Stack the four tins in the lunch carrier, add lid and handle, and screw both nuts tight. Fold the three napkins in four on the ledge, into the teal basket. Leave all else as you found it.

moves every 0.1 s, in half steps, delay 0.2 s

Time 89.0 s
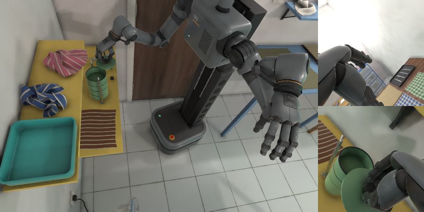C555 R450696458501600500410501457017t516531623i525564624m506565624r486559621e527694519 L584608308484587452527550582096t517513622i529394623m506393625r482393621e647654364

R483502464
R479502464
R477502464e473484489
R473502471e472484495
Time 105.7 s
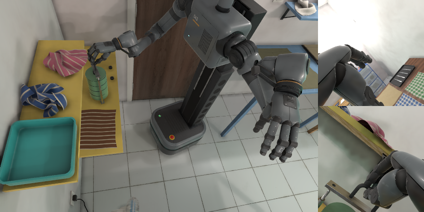C555 R439682440444578471432437462001t517537623i524555625m506555624r487555621e524690537 L584608308484587452527550582096t517513622i529394623m506393625r482393621e647654364

R500502500
R500506500500498500500
R500508500500496500500
R500508500
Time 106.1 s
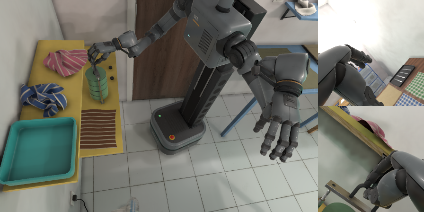C555 R439682440444578471432437462002t517537623i524555625m506555624r487555621e524690537 L584608308484587452527550582096t517513622i529394623m506393625r482393621e647654364

hold
hold
hold
hold
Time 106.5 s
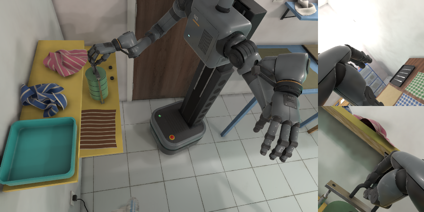C555 R439684440445578470433437461001t517537623i524555625m506555624r487555621e525690537 L584608308484587452527550582096t517513622i529394623m506393625r482393621e647654364

R502502500
R502504500
R500506500
R500506500
R500506500
R500506500
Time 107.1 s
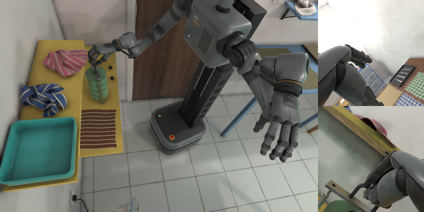C555 R439685440445578470433437461001t517537623i524555625m506555624r487555621e525690537 L584608308484587452527550582096t517513622i529394623m506393625r482393621e647654364

R500506500
hold
hold
hold
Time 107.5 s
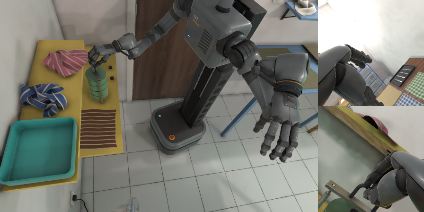C555 R439686440445578470433437461002t517537623i524555625m506555624r487555621e526691537 L584608308484587452527550582096t517513622i529394623m506393625r482393621e647654364

R500502500
R500506500
R502508500
R502508500
R500508502
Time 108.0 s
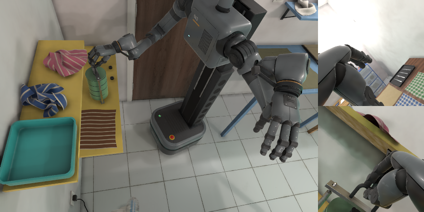C555 R439687440445578470433437461002t517537623i524555625m506555624r487555621e526691537 L584608308484587452527550582096t517513622i529394623m506393625r482393621e647654364

R500508502
R500508500
R500508500
hold
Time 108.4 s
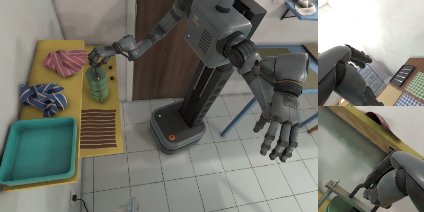C555 R439689440445578470433437461002t517537623i524555625m506555624r487555621e527691537 L584608308484587452527550582096t517513622i529394623m506393625r482393621e647654364

hold
Rt502514495i499491497m500497499r500498499
R500500500t500499500i500499500m500499500r500499500
Ri500501500m500501500r500501500
Rt500499500i500501500m500502500r500502500
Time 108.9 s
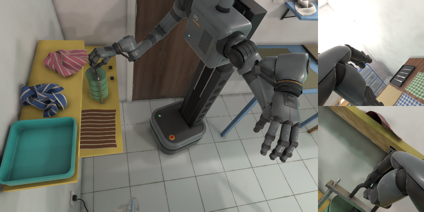C555 R439690440445578470433437461002t517537623i524556625m506556624r487555621e528692537 L584608308484587452527550582096t517513622i529394623m506393625r482393621e647654364

Rt500499500i500502500m500502500r500503500
Rt500498500i500502500m500503500r500503500
Rt500491500i501510499m500508500r499509500
Rt500488500i501513499m500512500r499512500
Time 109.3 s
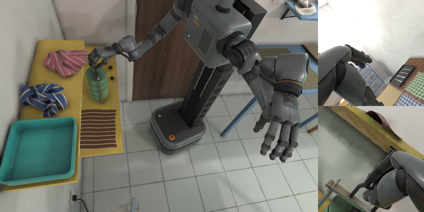C555 R439690440445578470433437461007t517535623i524558625m506558624r486557621e528692537 L584608308484587452527550582096t517513622i529394623m506393625r482393621e647654364

Rr499509500
Rt500495500i500505500r499506500
hold
R502498502
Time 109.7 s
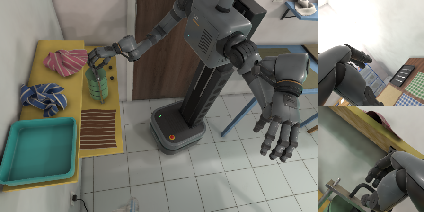C555 R439690440445578470433437461030t517524623i526570624m506569624r485569621e528692537 L584608308484587452527550582096t517513622i529394623m506393625r482393621e647654364

R510488505
R517478510
R521472512
R519472510
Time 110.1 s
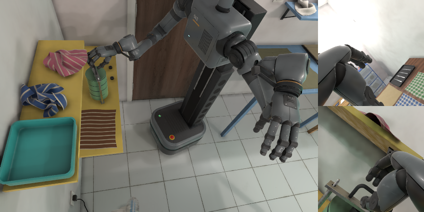C555 R441687441445578470433437461031t516523623i526571625m506570624r485571621e528691538 L584608308484587452527550582096t517513622i529394623m506393625r482393621e647654364

R512482505
R504494502
hold
hold
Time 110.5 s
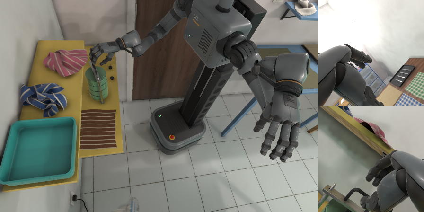C555 R444683442445578470433437461031t516523623i526571625m506570624r485571621e528691540 L584608308484587452527550582096t517513622i529394623m506393625r482393621e647654364

R516506520503502492500e504494520
R532510539505504486500
R539512548506504484500
R540512546506506484500
R538512546508506483500
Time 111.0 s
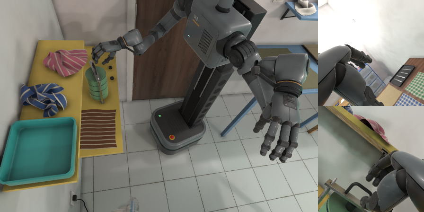C555 R448685448449582473428442460031t516523623i526571625m506570624r485571621e531690546 L584608308484587452527550582096t517513622i529394623m506393625r482393621e647654364

R536516546508506483500
R526534543508506481500
R516554540510506479500
R510564541510504477500e512490525
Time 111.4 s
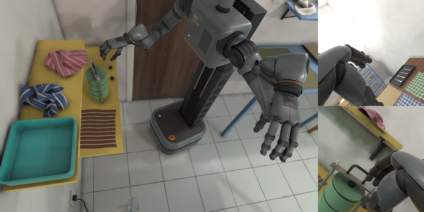C555 R455688457457588478421452461031t517523623i526571625m506570624r485571621e535689551 L584608308484587452527550582096t517513622i529394623m506393625r482393621e647654364

R508564541510504477500e508488525
R510564541510504477500e510490521
R508564537510504477500e509492515
R499566528510504481500e503496506
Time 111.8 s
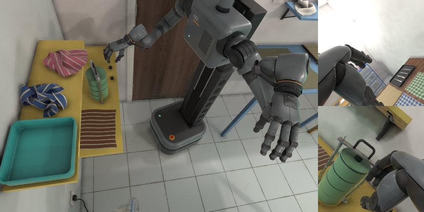C555 R459702467474596487413471461031t517523623i526571625m506570624r485571621e539687557 L584608308484587452527550582096t517513622i529394623m506393625r482393621e647654364

R488566519507502487500e498498500
R482568514505500486500
R482570514505500486500
R482568514505500488500
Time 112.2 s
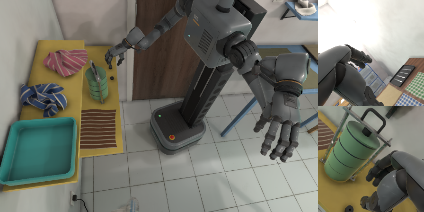C555 R459717473486599494409485461031t517523623i526571625m506570624r485571621e539686558 L584608308484587452527550582096t517513622i529394623m506393625r482393621e647654364

R484562515505500488500
R491538509
R498514504
hold
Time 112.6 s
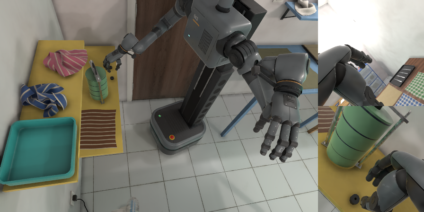C555 R455731476495600498408495461031t517523623i526571625m506570624r485571621e537687556 L584608308484587452527550582096t517513622i529394623m506393625r482393621e647654364

hold
hold
Rt500496501i500505501m500502501r500499500
Rt500486502i501516502m500512502r501489495
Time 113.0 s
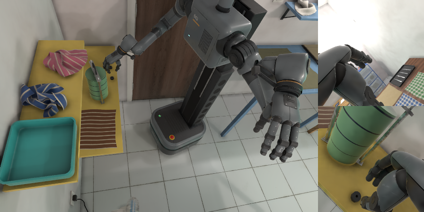C555 R456732476495600498408495461031t517523623i526571625m506570624r485571621e538687556 L584608308484587452527550582096t517513622i529394623m506393625r482393621e647654364

Rt500475501i503528501m500524502r502472476
Rt501472498i503528498m500527501r502473460
Rt501477497i502516497m500525498r501484456
Rt500487497i501508497r500495474
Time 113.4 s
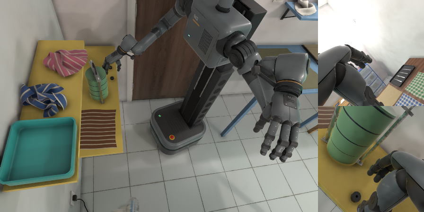C555 R455732476495600498408495461079t517500625i528598626m506592627r487544597e538687556 L584608308484587452527550582096t517513622i529394623m506393625r482393621e647654364

Rr500500487
Rr500500495
Ri500501500
hold
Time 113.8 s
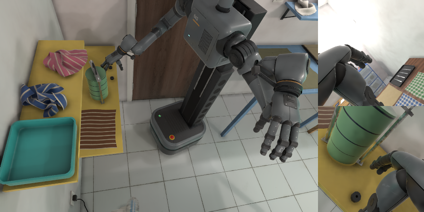C555 R455732476495600498408495461096t517487622i529606623m506607625r487540569e538687556 L584608308484587452527550582096t517513622i529394623m506393625r482393621e647654364

Rr500500499
hold
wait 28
R500500498e516516481
Re532532463
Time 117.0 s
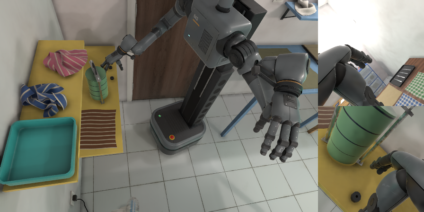C555 R455732476495600498408495461096t517487622i529606623m506607625r487540567e538687556 L584608308484587452527550582096t517513622i529394623m506393625r482393621e647654364

Re541536452
Re541534448
R500498500e540530444
Re536526443
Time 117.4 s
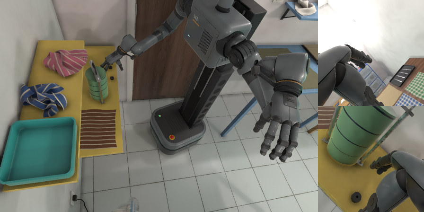C555 R456732476495600497408495461096t517487622i529606623m506607625r487540567e545694547 L584608308484587452527550582096t517513622i529394623m506393625r482393621e647654364

hold
Re508506485
hold
hold
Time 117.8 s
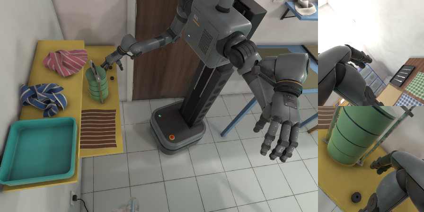C555 R456731476496600497408495461096t517487622i529606623m506607625r487540567e550697540 L584608308484587452527550582096t517513622i529394623m506393625r482393621e647654364

hold
hold
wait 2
R498512500500502500500t500511502i499492501m500495500
R496524500500504500500t500516502i499486501m500490500
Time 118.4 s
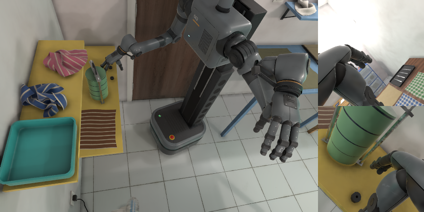C555 R455731476495600498408495461096t517487622i529606623m506607625r487540567e551697539 L584608308484587452527550582096t517513622i529394623m506393625r482393621e647654364

R496530500500504500500t500516501i499486501m500488500
R496528500500506500500t500512500i499488500m500488500
R494528499500506500500t500511500i499488500m500488500
R494526499500506500500t500509500i499489500m500488500
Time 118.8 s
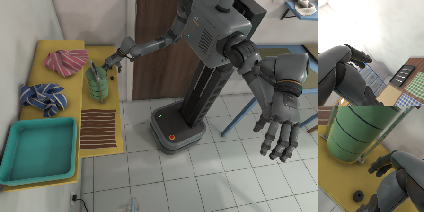C555 R455737476495600498407495464071t517505624i527590625m506594624r487540567e551698538 L584608308484587452527550582096t517513622i529394623m506393625r482393621e647654364

R496522502t500509500i499490500m500488500
R500518502t500505500i500495500m500489500
R502514500i500497500m500495500
R500514500t500503500m500497500
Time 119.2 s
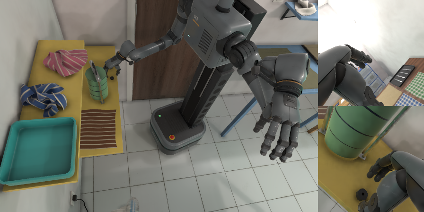C555 R454742476495600498406495466047t517515624i526577625m506579625r487540567e552698536 L584608308484587452527550582096t517513622i529394623m506393625r482393621e647654364

R500514500t500505499i500496499m500498499r500500499
R500512500t500501500i500499500m500499500r500500501
Rt500504500i500498500m500497500r500500499
R500502502t500499500i500501500m500500501r500500501
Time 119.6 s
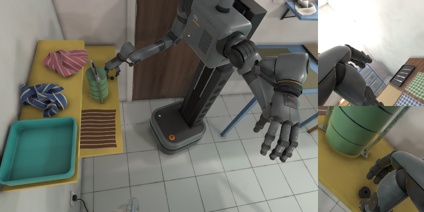C555 R454745476495600498406495466040t517519623i526574624m506576624r487540566e552698536 L584608308484587452527550582096t517513622i529394623m506393625r482393621e647654364

Rt500499500i500501500
Rm500501500
R500500500
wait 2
R500504500t500501500
R500508500t500508499i500496500m500496499r500500498
